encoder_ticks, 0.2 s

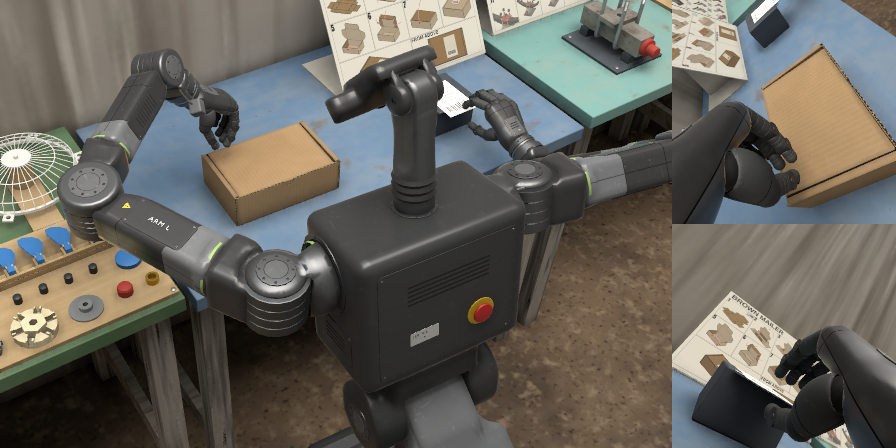R joints 89 100 -120 118 -84 -51 159, 463 -440 83, 89 6 -44, 44 3 90, 29, tips 15 25 124, 21 69 125, 4 69 125, -13 70 122, -27 72 109. L joints 104 35 -85 79 115 -69 -42, 566 91 132, 0 0 -100, -12 99 0, 6, tips 15 -36 124, 21 -57 125, 4 -58 126, -12 -58 122, -27 -60 109. Torso joints 175. Base. Camera -693 582 1211, 62 -37 -69, -49 -87 3
3055,3190,686,3394,1091,1468,3855,29,15,25,124,21,69,125,4,69,125,-13,70,122,-27,72,109,3231,2445,1083,2948,3362,1263,1575,6,15,-36,124,21,-57,125,4,-58,126,-12,-58,122,-27,-60,109,175,0,0,2048

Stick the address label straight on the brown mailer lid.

3054,3147,678,3363,1103,1434,3853,29,14,25,124,21,69,125,4,68,125,-13,70,122,-27,72,109,3231,2446,1083,2950,3362,1263,1575,7,15,-36,125,21,-57,125,4,-58,126,-12,-58,122,-27,-60,109,175,0,0,2048
